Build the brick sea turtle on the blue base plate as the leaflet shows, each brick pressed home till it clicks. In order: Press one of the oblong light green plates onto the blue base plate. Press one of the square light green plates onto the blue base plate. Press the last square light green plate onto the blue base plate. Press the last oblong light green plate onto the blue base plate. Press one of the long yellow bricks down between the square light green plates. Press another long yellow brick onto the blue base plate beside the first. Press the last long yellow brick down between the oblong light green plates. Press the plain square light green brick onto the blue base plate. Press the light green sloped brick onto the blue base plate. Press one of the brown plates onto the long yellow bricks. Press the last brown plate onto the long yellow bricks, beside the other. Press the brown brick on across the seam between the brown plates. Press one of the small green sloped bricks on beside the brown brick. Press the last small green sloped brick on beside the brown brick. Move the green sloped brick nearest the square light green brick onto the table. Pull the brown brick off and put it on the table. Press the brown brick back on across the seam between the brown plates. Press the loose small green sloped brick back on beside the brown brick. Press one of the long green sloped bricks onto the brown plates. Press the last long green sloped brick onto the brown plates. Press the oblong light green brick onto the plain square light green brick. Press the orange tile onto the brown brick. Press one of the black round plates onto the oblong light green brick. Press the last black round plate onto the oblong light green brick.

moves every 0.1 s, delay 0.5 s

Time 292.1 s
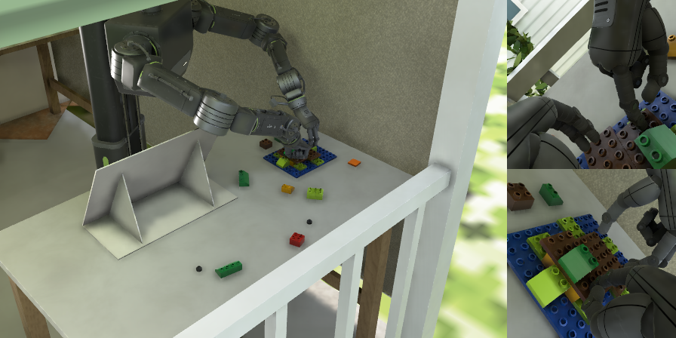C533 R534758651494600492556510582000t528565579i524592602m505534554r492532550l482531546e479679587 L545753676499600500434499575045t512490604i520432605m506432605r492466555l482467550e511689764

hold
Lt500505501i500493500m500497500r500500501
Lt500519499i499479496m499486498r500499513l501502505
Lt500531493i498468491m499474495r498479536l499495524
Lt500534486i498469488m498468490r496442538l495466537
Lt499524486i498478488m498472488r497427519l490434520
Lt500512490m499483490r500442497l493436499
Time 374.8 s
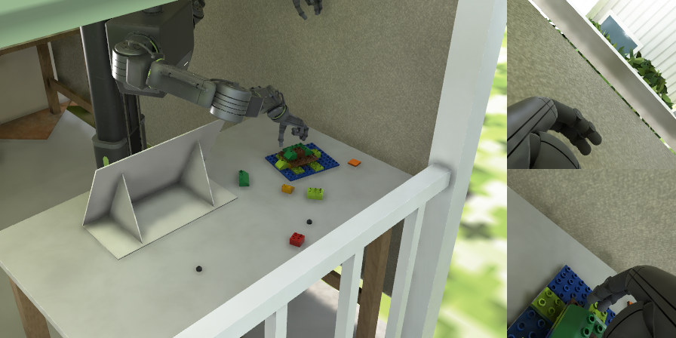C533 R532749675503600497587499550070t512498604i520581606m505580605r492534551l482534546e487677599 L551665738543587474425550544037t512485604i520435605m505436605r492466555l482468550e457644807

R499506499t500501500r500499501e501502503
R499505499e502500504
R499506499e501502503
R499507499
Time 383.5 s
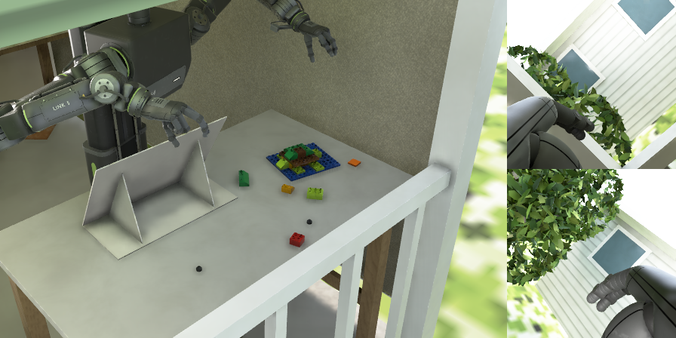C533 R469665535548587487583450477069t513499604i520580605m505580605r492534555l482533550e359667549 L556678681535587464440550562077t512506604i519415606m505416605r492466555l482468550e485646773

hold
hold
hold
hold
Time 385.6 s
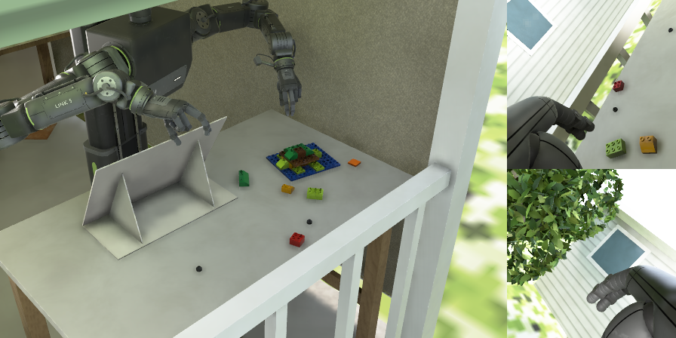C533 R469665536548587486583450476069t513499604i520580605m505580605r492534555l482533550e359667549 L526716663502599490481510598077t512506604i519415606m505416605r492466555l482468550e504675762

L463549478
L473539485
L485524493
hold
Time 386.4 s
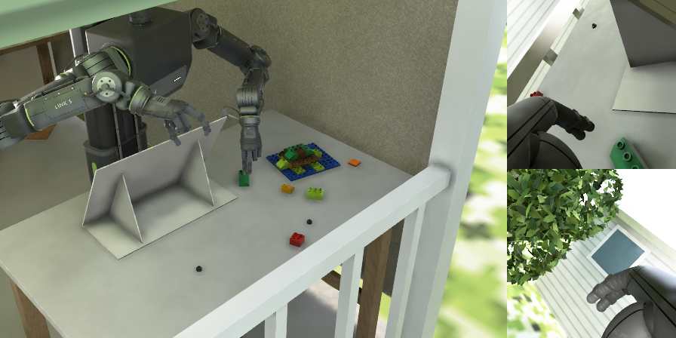C533 R469665535548587486583450476069t513499604i520580605m505580605r492534555l482533550e359667549 L496755643500600501495499600077t512506604i519415606m505416605r492466555l482468550e502712741

L500510502499500500500
L500519503
L500521503
L500516502
L499509502
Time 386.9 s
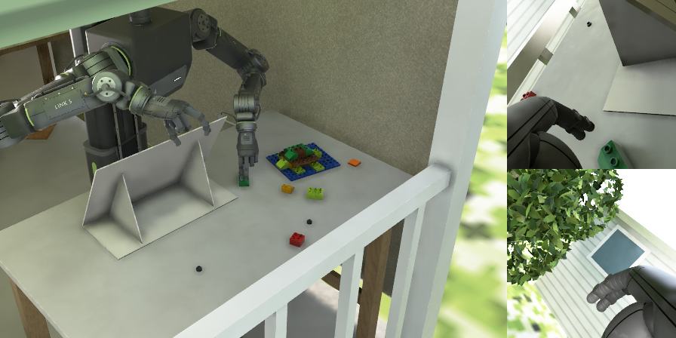C533 R469665535548587486583450476069t513499604i520580605m505580605r492534555l482533550e359667549 L495757643500600501495499600077t512506604i519415606m505416605r492466555l482468550e501713741

hold
hold
hold
Lt500497500m500503500
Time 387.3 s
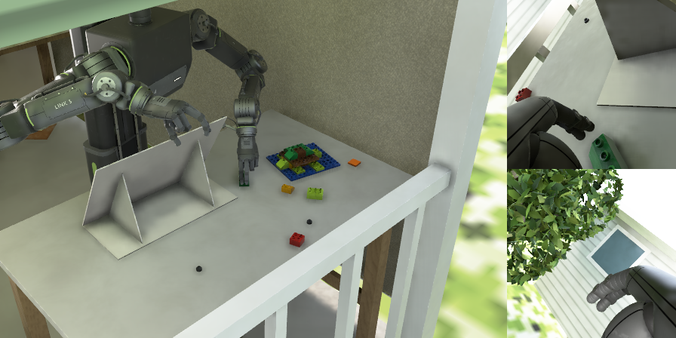C533 R469665535548587486583450476069t513499604i520580605m505580605r492534555l482533550e359667549 L495763643500600500495500600077t512506604i519415606m505416605r492466555l482468550e500714741

Lt500494500i500502500m500505500
Lm500505500
Lt500495500i500502499m500505500
Lt500495500i501503499m500505500
Lt500495500i501503500m500505500
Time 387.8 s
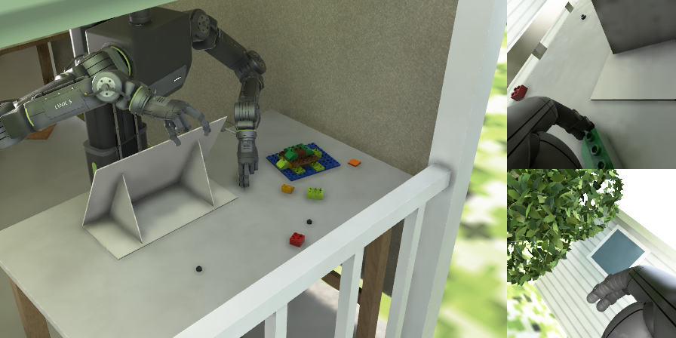C533 R469665535548587486583450476069t513499604i520580605m505580605r492534555l482533550e359667549 L495765644500600500495500600077t512505604i519415606m505416605r492466555l482468550e499714741

Lt500495500i500505500m500505500
Lt500499500i500505500m501500500
hold
Li500501500
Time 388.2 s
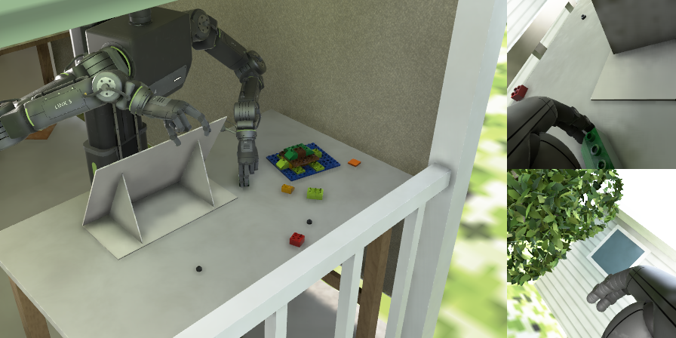C533 R469665535548587486583450476069t513499604i520580605m505580605r492534555l482533550e359667549 L495764644500600500495500600065t513498604i520419605m505423605r492466555l482468550e499714741

Lt500486500i500505500m499507499l500499499
Lt501473497i499512500m499513498r500500498l501500498
Lt503464493i499517499m499518497
Lr500500498l501500498
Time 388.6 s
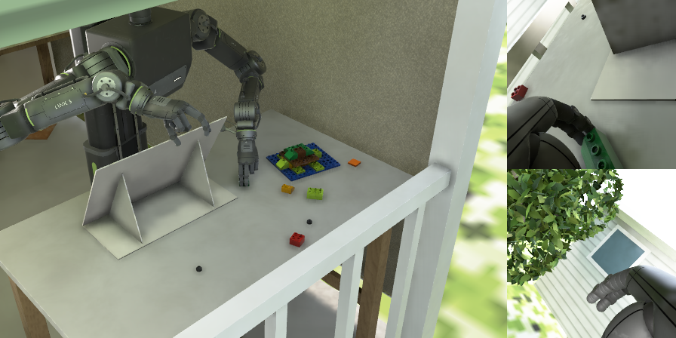C533 R469665535548587486583450476069t513499604i520580605m505580605r492534555l482533550e359667549 L495764644500600500495500600061t513498604i520424605m506423605r492466555l482468550e499714741

Lt503465493i499519499m500519497r500500498l501500498
Lr500500498
Lr500500498l500500498
hold
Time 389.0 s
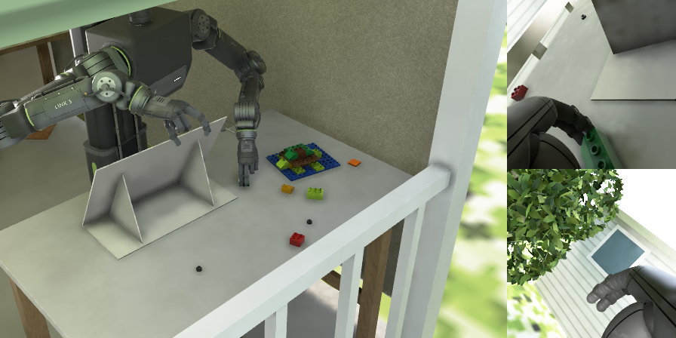C533 R469665535548587486583450476069t513499604i520580605m505580605r492534555l482533550e359667549 L495764644500600500495500600058t513495604i520424605m505424605r492466554l482467548e499714741

L500497500500501500500r499500498l500500498
L500482501500502500500
L501465501500504500500r500500498l500499498
L506448502500511500500
L515441503500518500500
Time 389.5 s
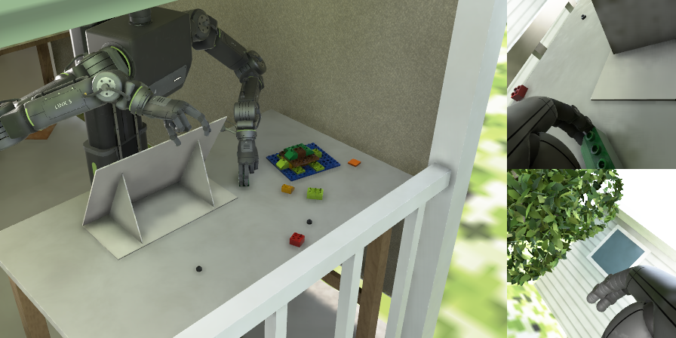C533 R469665535548587486583450476069t513499604i520580605m505580605r492534555l482533550e359667549 L495764644500600500495500600057t513495605i520425605m506425605r492466551l483467546e499714741

L530447505500524500500t502465492r500499499l500499499
L545460506500527500500
L556475507500529501500
L561485507500530501500
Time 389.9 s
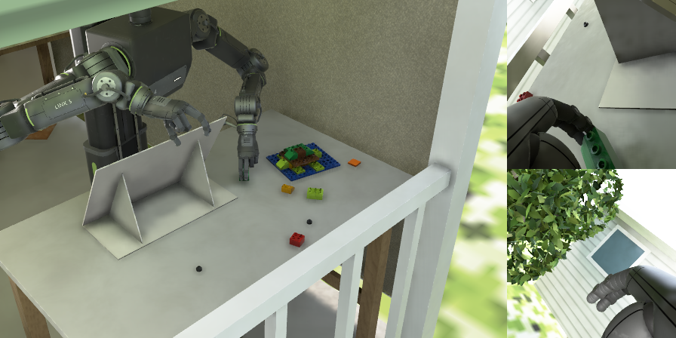C533 R469665535548587486583450476069t513499604i520580605m505580605r492534555l482533550e359667549 L496754644500600500500500600057t513495605i520425605m506425605r492466549l482466544e503710741

L562491508500530501500i498519499r499499499l500499500
L561494509499531500500e519488474
L559497515499530500500e521480474
L556500522500530500500e520475476
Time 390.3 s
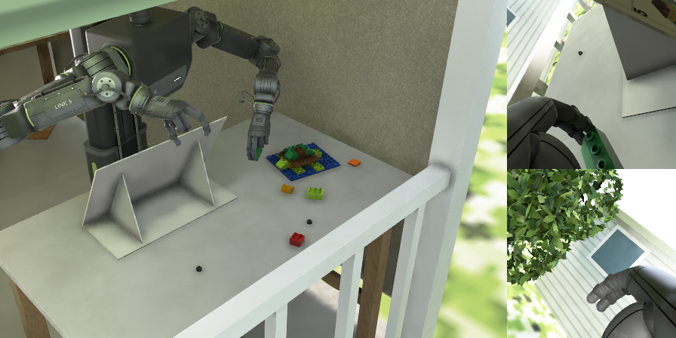C533 R469665535548587486583450476069t513499604i520580605m505580605r492534555l482533550e359667549 L507740645501600500527499596057t513495605i520425605m506425605r492465548l482466543e511700741

L543511534500528499500e515475487
L527523541500525499500e510477496
L513532534500519499500e506485498
L504532519500513499500e505493492
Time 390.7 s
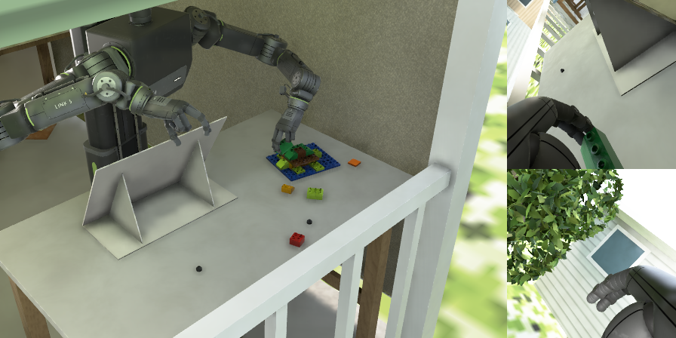C533 R469665535548587486583450476069t513499604i520580605m505580605r492534555l482533550e359667549 L531737649499600500564501577057t513495604i520425605m506425605r491464547l482465543e520693733

L501523507e504498491
L499513502e503497494
Le502498497
L499501501
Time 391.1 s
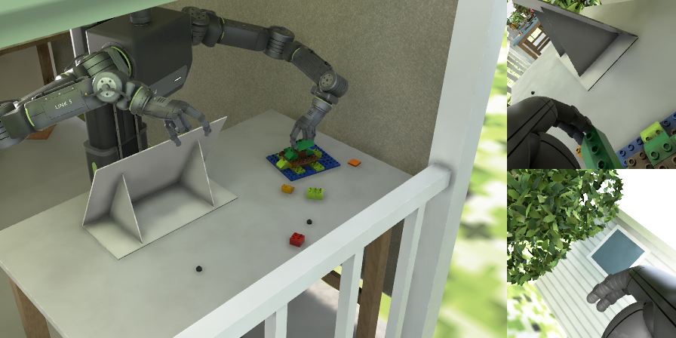C533 R469665536548587486583450476069t513499604i520580605m505580605r492534555l482533550e359667550 L544744661499600499584501554057t513495604i520425605m506425605r491464547l482465543e524685730

hold
hold
hold
L501500501
